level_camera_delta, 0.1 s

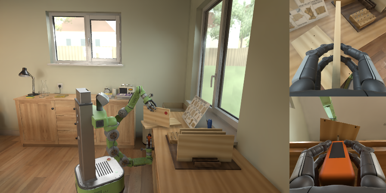R 56 785 1621, -1 -100 2, 0 -2 -100, 29, tips 18 -22 146, 18 23 146, -18 26 146, -18 -24 145. L 101 460 1589, 60 71 -37, -54 1 -84, 8, tips 19 10 145, 18 -14 145, -18 -14 145, -18 9 145. Base. Camera 1362, 0 20 98, 100 -1 0

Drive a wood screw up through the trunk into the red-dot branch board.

R500496500500500500485t499532485i501451468m501448466r501550465 L505521501501499504492t499466475i500548462m500548463r500455464 B500500500
